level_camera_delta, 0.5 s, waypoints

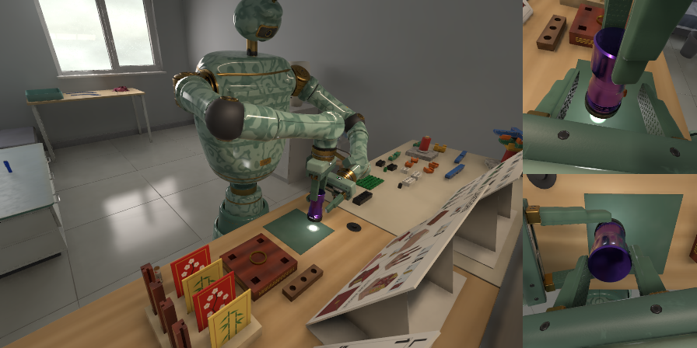R 178 394 661, -1 100 0, -59 0 -81, 44. L 188 438 671, -73 37 -57, -61 1 79, 68. Base. Camera 533, 0 45 89, 100 -1 0

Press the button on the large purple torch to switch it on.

R501537500500500500490 L552475538500500500500
